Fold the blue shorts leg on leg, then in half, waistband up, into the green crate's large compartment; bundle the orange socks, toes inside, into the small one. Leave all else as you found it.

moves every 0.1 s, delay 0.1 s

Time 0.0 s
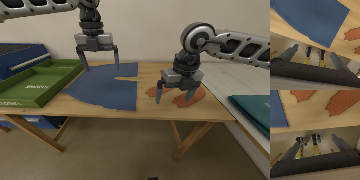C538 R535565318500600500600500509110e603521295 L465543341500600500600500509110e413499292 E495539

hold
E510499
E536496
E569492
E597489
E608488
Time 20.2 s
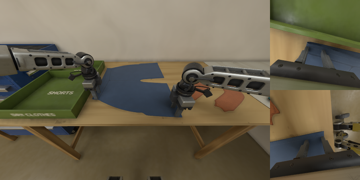C539 R548594324500600500501500400043e609532286 L442594354500600500499500600043e401518298 E500540

R500502499500500500495 L500502500499500500494
hold
hold
hold
R500502500499500500495 L500502499500500500495
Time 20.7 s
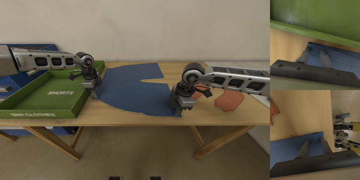C539 R548594324500600501501501400038e609532286 L442594354500600500499500600037e402519298 E500540

hold
hold
hold
R500502499500500500494 L500502500500500501495
hold
hold
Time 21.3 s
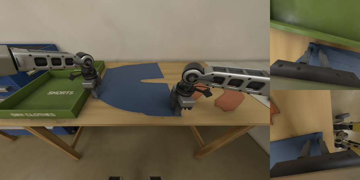C539 R548594324500600501501501400028e609532286 L442594354500600501499499600028e402518298 E500540

hold
R500502500499500500495 L499502499499500500494
hold
hold
hold
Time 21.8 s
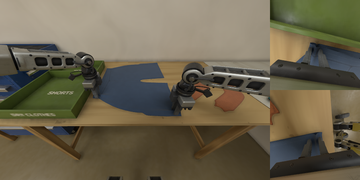C539 R548594324499600500501500400023e609532286 L442594354500600500499500600023e402518298 E500540

R501502500500500499494 L500502500500500500495
hold
hold
hold
R500502500500500500491 L499502500499500500491
R500502500500500500491 L499502500500500500491
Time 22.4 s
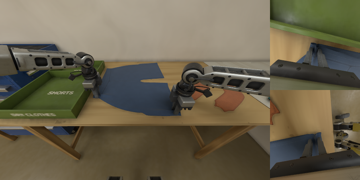C539 R548594324500600500501500400018e609532286 L442594354500600500499500600018e402518298 E500540

R500502500499500500495 L500503500500500500495
L499503500500500500495
hold
hold
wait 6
R501498500 L500500499
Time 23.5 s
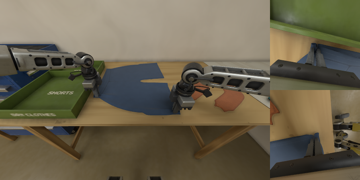C539 R548594324500600500501500400003e609532286 L442594354500600500499500600009e401519298 E500540

R501493499 L500498498
R500488499 L500496496
R500485499 L499494495
R500483498 L500493495
R500483497 L501492494
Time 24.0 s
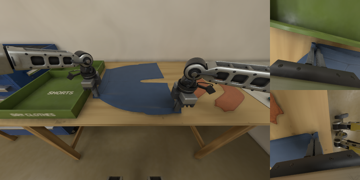C539 R548589324500600500501500400003e609530285 L442592352500600500499500600008e400517297 E500540

R500482497 L501493493
R500482496 L500495491
R500481494 L500496488
R500481491 L500496485
R501481488 L500497482
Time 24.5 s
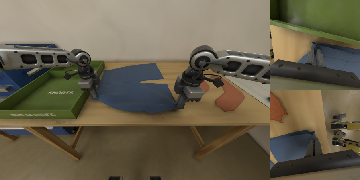C539 R548579321500600500501500400003e610527284 L443589347500600500499500600008e398515294 E500540

R501481486 L500498480
R500481485e505490493 L500497478
R500481485e503489494 L500497477
R500481485 L500496478
R500481485 L500495479e493493490
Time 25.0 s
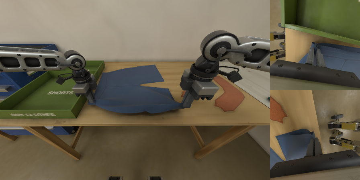C539 R548569314500600500501500400003e612522281 L443587336500600501499499600008e392514289 E500540

R500481486 L500493480
R501481486 L500491480
R501481487 L500490480
R501482487 L500489481
R500483488 L500488482
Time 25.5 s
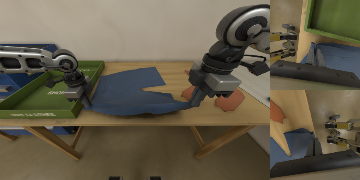C539 R549558306500600500501500400003e613518278 L443583325500600501499499600008e387511283 E500540

R500485488 L500488483
R500486488 L500488484
R500487489 L500488485
R500487491 L501488487
R500489492 L500489488
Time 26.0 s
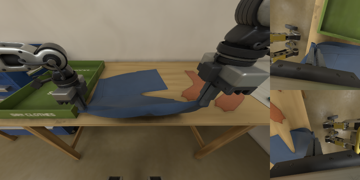C539 R549551301500600500501500400003e614515276 L443577317500600500499500600008e384510277 E500540

R500491492 L500491489
R500492493 L500493491
R500495496 L500495495
hold
hold
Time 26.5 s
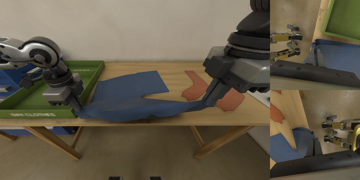C539 R548547297500600500501500400003e614513275 L443572312500600500499500600007e382509274 E500540

hold
hold
hold
hold
hold
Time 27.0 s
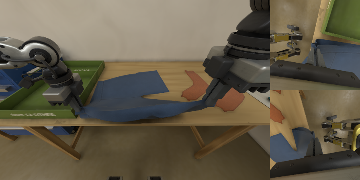C539 R548547297500600500501500400003e614513275 L443572312500600500499500600007e382509274 E500540

hold
hold
hold
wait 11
R500496500 L500498498
R500491499 L500496495
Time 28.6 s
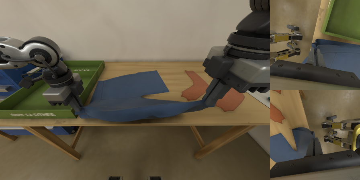C539 R548547297500600500501500400003e614513275 L443572312500600500499500600007e382509274 E500540

R500488499 L500494492
R500486499e498490498 L500493491
R500484500e498491499 L500492491
R500483499e497492500 L500491490
R500485499 L500491490
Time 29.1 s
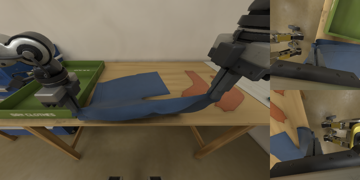C539 R548539297500600500501500400003e613510275 L443569308500600500499500600007e381508272 E500540

R500485499e497490498 L500492491
R500487500e498489496 L500494493
R500490500e499491496 L500495494
R500495500
L500499499
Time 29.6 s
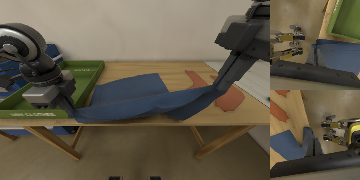C539 R548533297500600500501500400003e611505274 L443565304500600500499500600007e380508269 E500540

hold
hold
hold
B505500500
B518500500
B533500500
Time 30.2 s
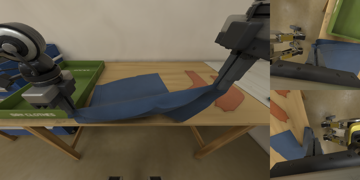C539 R548533297500600500501500400003e611505275 L443565304500600500499500600007e380508269 E500540

B547500500
B555500500
B557500500
B554500500
B546500500
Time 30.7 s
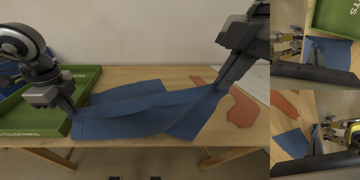C540 R548533297500600500501500400003e611505274 L443565304500600500499500600007e380508269 E500540

B534500500
B518500500
hold
hold
hold
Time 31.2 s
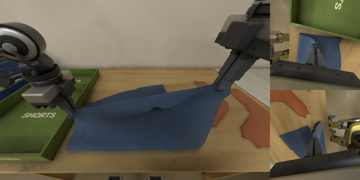C540 R548533297500600499501499400003e611505274 L443565304500600500499500600007e380508268 E500540

hold
hold
hold
hold
hold
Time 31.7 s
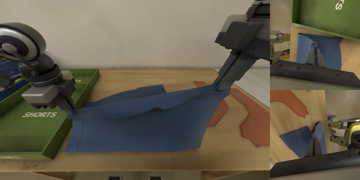C539 R548533297500600500501500400003e611505274 L443565304500600500499500600007e380508269 E500540

hold
hold
hold
hold
hold
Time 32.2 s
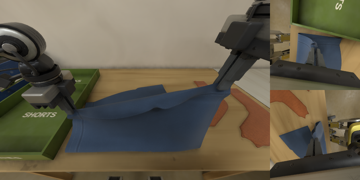C539 R548533297500600500501500400003e611505274 L443565304500600500499500600007e380508269 E500540

hold
hold
hold
hold
hold
hold
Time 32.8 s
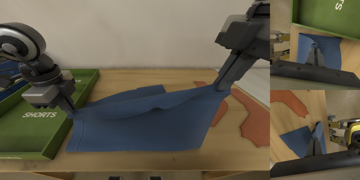C539 R548533297500600500501500400003e611505274 L443565304500600500499500600007e380508269 E500540

hold
hold
hold
hold
hold
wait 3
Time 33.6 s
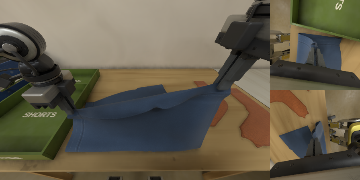C539 R548533297500600500501500400003e611505274 L443565304500600500499500600007e380508269 E500540

hold
R500501505 L500500501
R499501511
R498502515e496497504 L499500502
R498503517500499500500e496493501 L498501503500499500500
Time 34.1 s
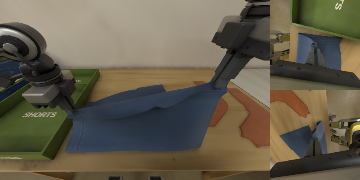C539 R548533300500600499501499400003e611505275 L443565304500600500499500600007e380508269 E500540

R499503518 L498501503
R499504519501499500500 L499501503500499500500
R498505521 L499501504
R498506522 L499502504500499500500
R498507523500499500500 L499503505
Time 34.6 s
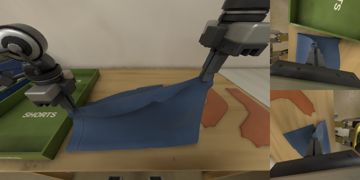C539 R547535309500600500502500400003e608504278 L442566306500600500498500600007e380508270 E500540

R497509524 L499503505500499500500
R497510525501499500500 L498503506
R497510526501499500500 L498503506500499500500
R497511526 L498504507
R497513526500499500500e490502511 L499505508500499500500
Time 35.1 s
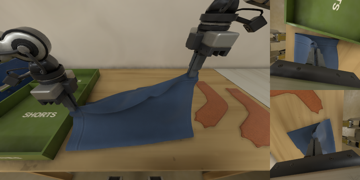C539 R546540322500600500504500400003e604506284 L441567309500600500496500600007e380508271 E500540

R497515527e490503511 L498506509
R497517527501499500500e489505512 L498507509501499500500
R496521527e490508512 L498509510
R496522526500499500500 L498510511500499500500
R496523525500498500500 L498511511500498500500
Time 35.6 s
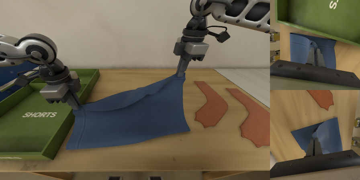C539 R544550338500600500505500400003e598509291 L440572314500600500495500600007e381510273 E500540

R497524525 L498512511
R497524523501499500500 L498511511
R497524522 L499511510500499500500
R497524520 L499510509
R498524519500499500500 L499511509
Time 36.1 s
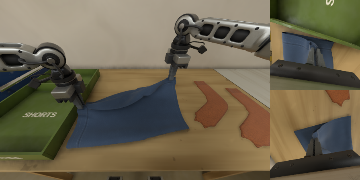C539 R542563350500600500507500400003e592514297 L440578320500600500492500600007e383511276 E500540

R498523517 L498511509
R498523516 L498511508500499500500
R498523515501499500500 L499510508
R498522514 L500510507
R498521513 L499509506
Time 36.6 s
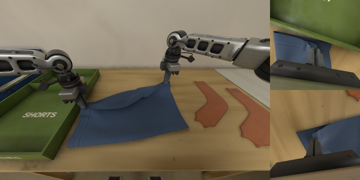C539 R541576359500600500509500400003e586521302 L439584324500600500491500600007e384513279 E500540

R499520511 L499509506
R499518510 L499509506
R499517509 L500508505
R498515509 L500507504e503499503
R499514507 L500506503
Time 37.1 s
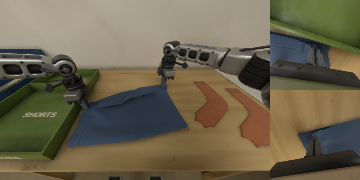C539 R541586365500600500509500400003e581526305 L439588327500600500491500600007e385515282 E500540

R499512506 L500505503
R500510505 L499505503
R500506503 L500504502
R500502501
hold
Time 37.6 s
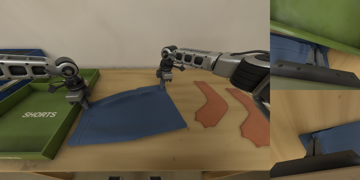C539 R540591367500600500509500400003e578529306 L439591328500600500491500600007e386515283 E500540

hold
R500502500 L500501500
R500504500 L499503501
R500505500 L499505500
R500505500500500500513 L500505501500499500509
R500504503502500501500 L500504502502499500500
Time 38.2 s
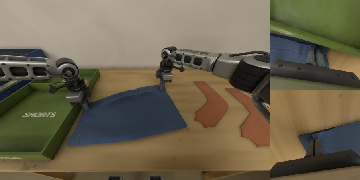C539 R540592367500600500509500400003e578530306 L439591329500600500491500600007e386515283 E500540

R499502506504500501514 L500503504505500501512
R499500506506500501500 L499501504506500501500
R499499505507500500508 L499499505506500501508
R500499505507500500500 L499499505507500501500
R500499505506500501506 L500499504507500500505
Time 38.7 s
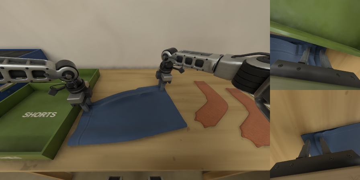C539 R540593370499600508509508401033e580530306 L438592330499600508490492599032e386516283 E500540

R500498504506500501500 L500499505506500500500
R499499504505500501500 L500499504505500501500
R500500505503500500500 L499499505504500501500
R500500505 L499500505
R499500506501500500500 L499501507
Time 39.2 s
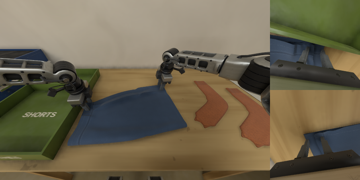C539 R540592372498598517509517402039e583530305 L438591333498598518491482598038e385516281 E500540

R499500508 L500501508
R499501509 L499501509
R499501509 L499501509
R499501509 L499500510
R499500508 L499501509
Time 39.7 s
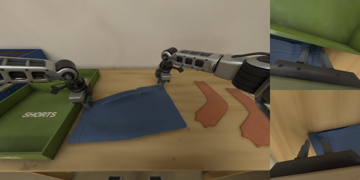C539 R539592375498598518509518402039e579530306 L438592336498598518491482598038e386516283 E500540

R499500507 L499501507
R499500506 L499500505
hold
L500501501
hold
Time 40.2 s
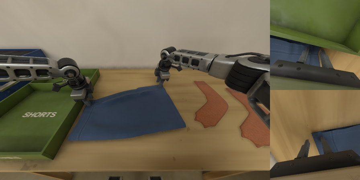C539 R539592379498598518509518402039e576531307 L437591340498598518491482598038e387516284 E500540

hold
R500497500 L500497501
R500494500 L500494501
R500491500 L500492500
R500491500 L500491500500500500503e500493498
R500491500 L500491500
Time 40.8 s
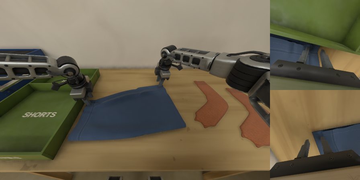C539 R539590379498598518509518402039e576530307 L437590340498598518491482598038e387515284 E500540

R500492500499499500500 L501492500
R497493497497497499500 L504494499497497499500
R493494492495495499500 L508495498495493499500
R487496485494494499500 L516496497494491499500
R483496479493493499500 L523496496493490498500
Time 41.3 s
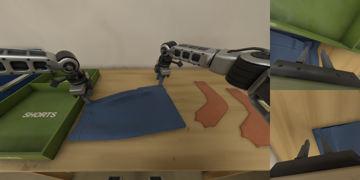C539 R538586377498599514513514402039e575528307 L439586339498599514486486598041e389513285 E500540

R479497475493493498500 L528497495493490498500
R478498474493493498500 L530498495493491498500
R480500476494494499500 L529500496494493499500
R483501479496496500500 L526502497496494499500
R486505482498498500500 L523505498
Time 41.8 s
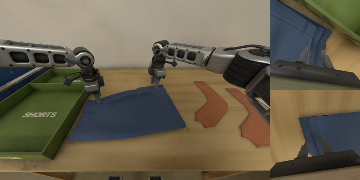C539 R527584365500600502526502403039e573527308 L453584337500600502470498595041e398511293 E500540

R488508486499499500500 L519508499e515499510
R493510492 L512510500
R497510496 L505509500
R499509499 L501509500
R500509500 L500508500
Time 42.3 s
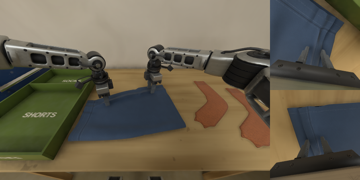C539 R522588359500600500527500404039e573528308 L462589336500600500467500594041e404512298 E500540

R500508500 L500507500
R500507500 L500507500
R500506500 L500506500
R500506500 L500505500
L500503500
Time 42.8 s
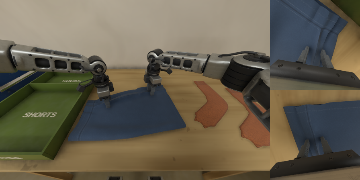C539 R522592359500600500527500404039e573530308 L462592336500600500467500594041e405514299 E500540

L500502500500500500497
hold
hold
hold
hold
R500501500500500500494 L500500500500500500495
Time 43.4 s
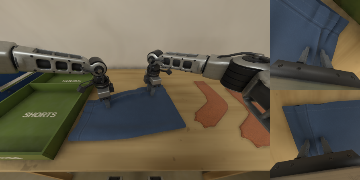C539 R522593359500600500527500404039e573530308 L462593336500600500467500594038e405514299 E500540

hold
hold
hold
R500500500500500500495 L500500501500500500495
hold
L500500500
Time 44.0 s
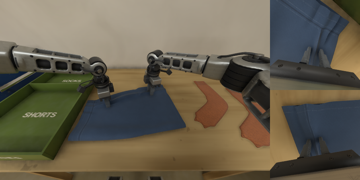C539 R522593359500600500527500404028e573530308 L462593336500600500467500594028e405514299 E500540

hold
R500501501500500500495 L500500500500500500494
hold
R500501500
hold
R501500500500500500494 L500501500500500500496
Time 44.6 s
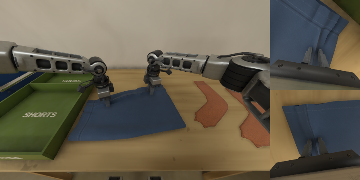C539 R522593359500600500527500404023e573531308 L462593336500600500467500594022e405514299 E500540

hold
hold
L500500500
R500501500500500500496 L500500500500500500495
hold
